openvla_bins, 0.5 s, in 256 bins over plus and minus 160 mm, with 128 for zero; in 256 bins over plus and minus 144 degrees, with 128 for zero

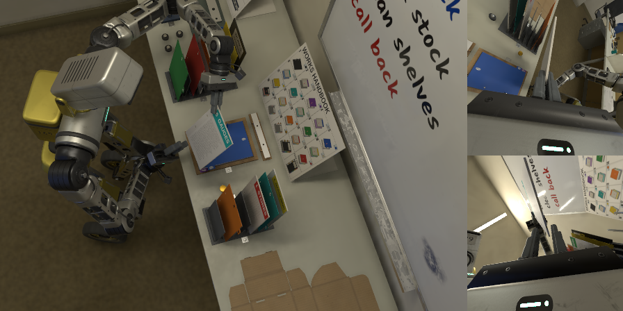R -185 -38 1906, 74 -43 -52, 55 -6 83, 24. L -59 -149 1751, -11 94 33, -76 14 -63, 4. Base. Camera 1916, 6 -34 -94

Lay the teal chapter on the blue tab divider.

122 128 121 130 132 126 56 130 96 134 127 119 128 0 128 128 128
